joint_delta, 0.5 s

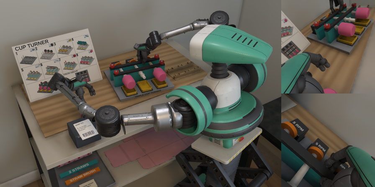R joints 130 25 -121 90 -103 65 -98, 631 -93 105, 1 -2 -100, 97 -24 2, 12, tips 18 37 122, 25 65 127, 6 63 127, -10 43 56, -22 42 51. L joints 98 60 -79 62 129 -88 -45, 553 339 111, -31 -25 -91, -57 82 -3, 79, tips 15 0 124, 23 -94 125, 7 -94 125, -10 -41 66, -22 -39 60. Torso joints 185. Base. Camera -503 976 1064, 58 -54 -61, -68 -73 -1

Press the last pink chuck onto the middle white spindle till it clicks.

R500501500501500499499488t505545468i493467484m498472484r500500500l501499501 L493466501394512453510499t500500500i500499500r500500500l500500500 B500500500
